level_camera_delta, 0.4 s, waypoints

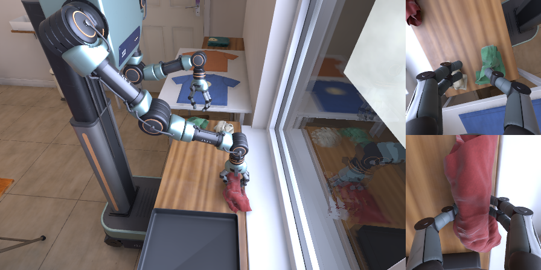R 145 822 623, 4 100 3, 100 -3 -8, 47, tips 0 -32 145, 12 32 147, -12 32 147. L -9 665 968, 2 97 -24, -87 13 47, 40, tips 0 29 145, 12 -28 146, -12 -28 147. Base. Camera 846, 1 66 75, 100 -1 0

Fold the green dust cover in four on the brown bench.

R501500500500500499519t500490500i500509500m500510500 L500500500500500500501t500500500i500500500m500500500 B500500500
